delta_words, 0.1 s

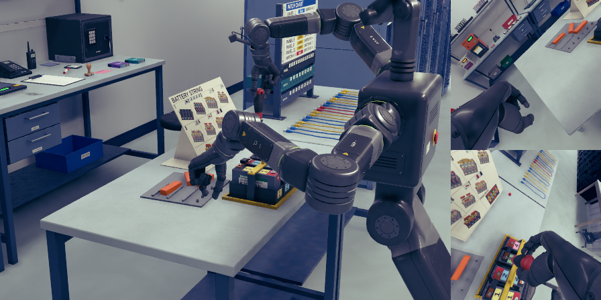R 112 481 2047, -18 95 -25, 56 31 77, 31, tips 16 24 124, 23 69 125, 6 71 126, -10 42 56, -22 42 51. L -37 591 1451, 0 100 0, 81 0 -58, 6, tips 16 -32 124, 16 -62 126, 6 -43 74, -10 -40 66, -22 -39 59. Base. Camera 792, 0 31 95, 100 0 0

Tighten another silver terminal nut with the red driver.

R left 2 down 1 near 1 ccw 28 open 5t499497500i500503500m500504500r500500500l501500500 L right 0 open 1t500500500i500500500m500500500r500500500l500500499 B500500500
